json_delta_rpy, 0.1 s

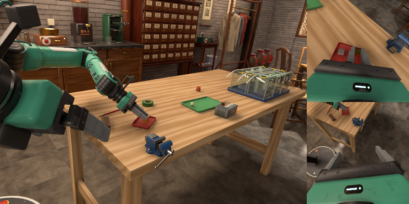R 659 -193 278, 12 73 -68, 99 -2 15, 110. L 618 373 47, 81 8 -59, 10 -99 0, 19. Camera 850 -445 448, -22 90 -37, 96 26 6

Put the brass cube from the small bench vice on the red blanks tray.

{"left": {"position": {"x": -0.4, "y": -0.1, "z": -2.4}, "grip": 0.00}}
